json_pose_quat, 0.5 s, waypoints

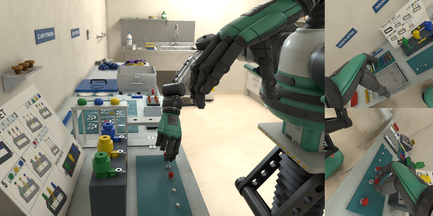R 362 -127 51, 21 0 -98, 1 100 0, 11, tips 15 32 125, 24 59 125, 6 58 125, -10 40 61, -21 40 56. L 324 276 377, 0 0 -100, -100 0 0, 96, tips 15 12 123, 21 -106 124, 4 -106 125, -13 -107 122, -28 -104 102. Base. Camera 476 653 483, -11 -94 -32, -99 11 2
{"right": {"position": [0.362, -0.127, 0.051], "rotation": [0.103, 0.005, 0.995, 0.000], "gripper": 0.011, "thumb": [0.015, 0.032, 0.125], "index": [0.024, 0.059, 0.125], "middle": [0.006, 0.058, 0.125], "ring": [-0.010, 0.040, 0.061], "little": [-0.021, 0.040, 0.056]}, "left": {"position": [0.324, 0.276, 0.377], "rotation": [0.002, 0.707, -0.707, -0.001], "gripper": 0.096, "thumb": [0.015, 0.012, 0.123], "index": [0.021, -0.106, 0.124], "middle": [0.004, -0.106, 0.125], "ring": [-0.013, -0.107, 0.122], "little": [-0.028, -0.104, 0.102]}, "base": [0.000, 0.000, 0.000]}

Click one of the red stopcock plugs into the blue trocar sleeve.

{"right": {"position": [0.456, -0.119, 0.151], "rotation": [0.079, 0.006, 0.997, 0.001], "gripper": 0.000, "thumb": [0.015, 0.042, 0.122], "index": [0.023, 0.055, 0.124], "middle": [0.006, 0.053, 0.123], "ring": [-0.010, 0.041, 0.058], "little": [-0.021, 0.041, 0.052]}}
